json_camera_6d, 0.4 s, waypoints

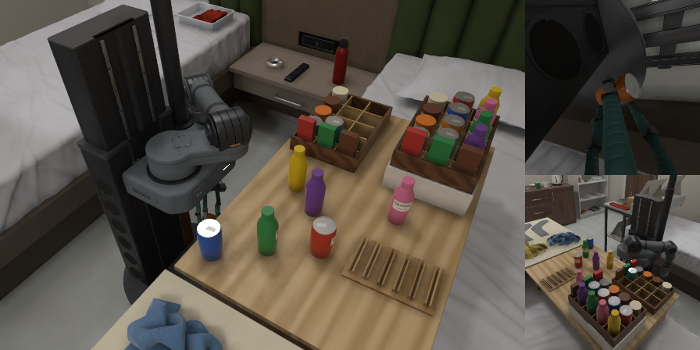R -208 180 1569, -1 96 28, 0 -28 96, 62. Base. Camera 1562, 0 -73 -69
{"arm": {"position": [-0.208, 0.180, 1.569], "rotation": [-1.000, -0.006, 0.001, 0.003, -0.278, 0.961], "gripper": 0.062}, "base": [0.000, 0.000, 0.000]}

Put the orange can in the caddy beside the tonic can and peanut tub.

{"arm": {"position": [-0.173, 0.027, 1.588], "rotation": [-1.000, -0.006, 0.001, 0.004, -0.445, 0.896], "gripper": 0.060}, "base": [0.000, 0.000, 0.000]}
